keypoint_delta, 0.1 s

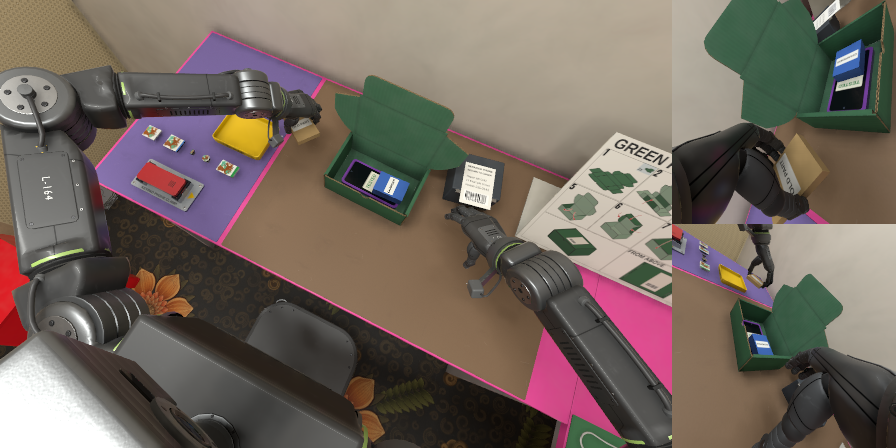R 264 596 166, -2 100 8, -24 -9 97, 81, tips 12 -13 102, 18 91 102, 4 93 104, -11 92 101, -24 90 85. L -68 627 460, -10 98 18, -88 0 -47, 53, tips 13 -6 105, 17 -71 106, 3 -72 105, -11 -67 102, -23 -68 92. Base. Camera 1556, 2 95 32, 100 -2 0

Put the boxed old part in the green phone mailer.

R500500500499500505501500496t500499499i500500500m500501500r500500500l500500500 L523500469514500492475499498t501484499i500510500m500504499r500501500l500500500 B500500500
